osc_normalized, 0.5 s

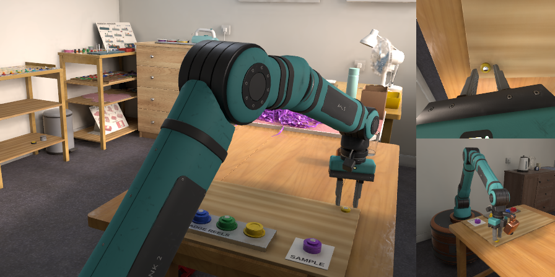R 832 -444 37, 0 0 -100, 0 100 0, 34. Camera -244 -292 508, 94 21 -29, 22 -97 3

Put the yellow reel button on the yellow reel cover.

[0.003, -0.003, -0.082, 0.000, 0.000, 0.000, 0.38]
